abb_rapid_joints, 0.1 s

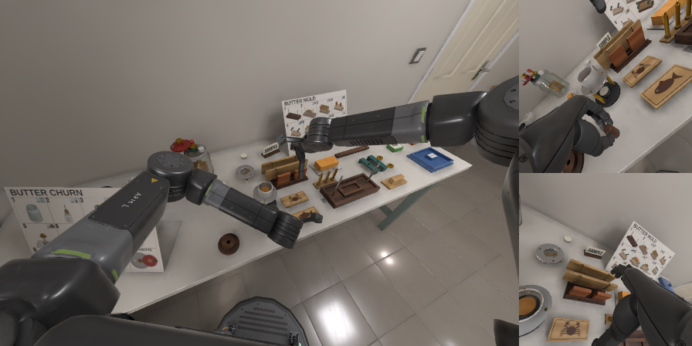R joints 111 18 -130 88 73 -40 75, 578 -71 202, 0 0 -100, 99 16 0, 96, tips 15 -31 112, 21 125 112, 4 125 113, -13 126 109, -29 119 91. L joints 75 9 -110 108 39 -98 129, 373 -2 67, 0 0 -100, -92 -38 0, 12, tips 15 -32 124, 24 -60 126, 6 -58 125, -10 -41 57, -21 -41 52. Torso joints 380. Base. Head 7 46. Camera 74 8 653, 69 9 -72, 12 -99 0
T_ROB_R: MoveAbsJ [111.4,18.0,-130.5,87.8,72.6,-40.3,75.1], vmax, fine, tool0;
T_ROB_R: g_MoveTo 96.0;
T_ROB_R: Set_thumb [15.2,-31.5,111.6];
T_ROB_R: Set_index [21.0,124.9,111.5];
T_ROB_R: Set_middle [4.4,125.0,113.0];
T_ROB_R: Set_ring [-12.7,125.8,109.0];
T_ROB_R: Set_little [-28.7,118.8,90.6];
T_ROB_L: MoveAbsJ [75.5,9.3,-110.0,108.4,39.5,-97.8,129.2], vmax, fine, tool0;
T_ROB_L: g_MoveTo 11.5;
T_ROB_L: Set_thumb [14.7,-32.1,124.3];
T_ROB_L: Set_index [23.7,-59.7,126.1];
T_ROB_L: Set_middle [6.3,-57.5,124.8];
T_ROB_L: Set_ring [-9.6,-40.9,57.5];
T_ROB_L: Set_little [-21.4,-40.6,51.8];
Set_torso [379.6];
Set_base [0.0,0.0,0.0];
Set_head [7.1,45.8];

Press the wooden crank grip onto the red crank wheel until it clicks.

T_ROB_R: MoveAbsJ [111.5,18.0,-130.5,87.9,72.6,-40.4,75.0], vmax, fine, tool0;
T_ROB_R: Set_thumb [14.6,-31.5,111.8];
T_ROB_R: Set_index [21.1,125.6,110.9];
T_ROB_R: Set_little [-29.4,121.0,87.4];
T_ROB_L: MoveAbsJ [80.1,17.9,-108.8,117.0,42.2,-98.9,129.0], vmax, fine, tool0;
T_ROB_L: g_MoveTo 0.0;
T_ROB_L: Set_thumb [16.7,-45.1,120.3];
T_ROB_L: Set_index [22.1,-51.8,123.8];
T_ROB_L: Set_middle [6.3,-52.6,122.8];
T_ROB_L: Set_ring [-9.6,-41.8,55.9];
T_ROB_L: Set_little [-21.1,-40.7,51.6];
Set_base [-0.1,-0.1,0.0];
Set_head [7.1,45.6];
